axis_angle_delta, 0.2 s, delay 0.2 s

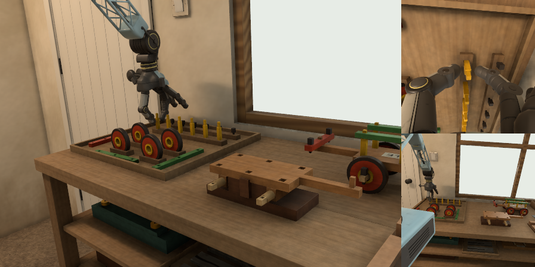R 845 280 889, 9 2 -100, 98 15 9, 24, tips 0 -25 176, 30 124 157, 0 22 178, -30 124 157. Camera 123 -890 1181, 60 76 -26, 77 -63 -6

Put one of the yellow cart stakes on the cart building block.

position: -0.1 0.1 -1.7; rotation: 0.44 -0.87 0.23 0.2; gripper: 2.4; thumb: 0.0 0.0 0.1; index: 0.0 0.0 0.1; middle: 0.0 0.0 0.0; ring: 0.0 0.0 0.1
